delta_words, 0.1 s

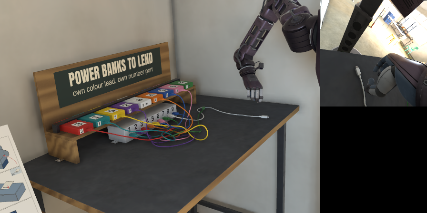R 357 418 1348, 0 100 0, 17 0 -99, 10, tips 14 23 91, 14 56 92, 5 36 62, -8 34 56, -18 33 50. Base. Camera 1322, -2 29 96, 100 9 0

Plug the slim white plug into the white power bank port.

R right 3 near 1 cw 9 open 1t500500500i500500500m500500500r500500500l500500501 B500500500
